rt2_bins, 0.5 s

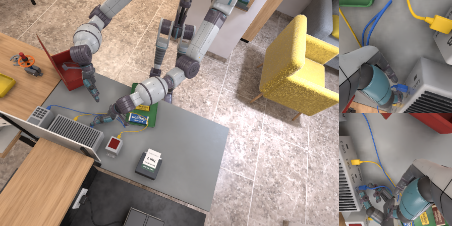R 626 -406 941, 73 58 -37, -30 -21 -93, 17, tips 22 32 153, 23 84 155, 9 55 92. L 744 -400 852, 49 -83 -26, 42 -4 90, 11, tips 22 -36 153, 23 -80 155, 9 -54 93. Base. Camera 1130 -123 1992, -42 12 -90, -11 98 18

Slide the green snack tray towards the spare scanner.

0 85 102 125 81 132 178 220 128 128 128 128 128 128 128 128 128 117 159 155 133 127 124 233 128 128 128 128 128 128 128 128 128 128 128 128
